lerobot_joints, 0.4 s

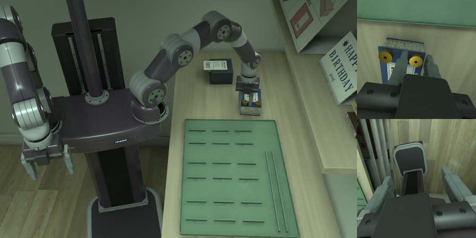R joints -14 -13 25 112 0 56 14, 326 -123 309, 0 0 -100, 0 -100 0, 94. L joints 111 49 15 81 0 35 -131, -109 618 71, 0 0 -100, -34 -94 0, 34. Torso joints 728. Base. Camera 1040 133 1122, -72 12 -69, 18 98 -3
{"right_j1.pos": -13.7, "right_j2.pos": -13.1, "right_j3.pos": 24.9, "right_j4.pos": 112.1, "right_j5.pos": 0.0, "right_j6.pos": 56.1, "right_j7.pos": 13.6, "right_grip.pos": 100, "left_j1.pos": 111.4, "left_j2.pos": 48.6, "left_j3.pos": 15.0, "left_j4.pos": 81.2, "left_j5.pos": -0.2, "left_j6.pos": 35.4, "left_j7.pos": -131.4, "left_grip.pos": 36, "t1.pos": 728.0, "forward.pos": 0.0, "left.pos": 0.0, "turn_left.pos": 0.0}

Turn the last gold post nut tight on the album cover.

{"right_j1.pos": -13.5, "right_j2.pos": -13.1, "right_j3.pos": 24.9, "right_j4.pos": 112.1, "right_j5.pos": 0.0, "right_j6.pos": 56.1, "right_j7.pos": 13.5, "right_grip.pos": 100, "left_j1.pos": 111.4, "left_j2.pos": 48.8, "left_j3.pos": 15.0, "left_j4.pos": 81.1, "left_j5.pos": -0.2, "left_j6.pos": 35.4, "left_j7.pos": -130.4, "left_grip.pos": 41, "t1.pos": 728.0, "forward.pos": -0.3, "left.pos": 0.0, "turn_left.pos": 0.0}
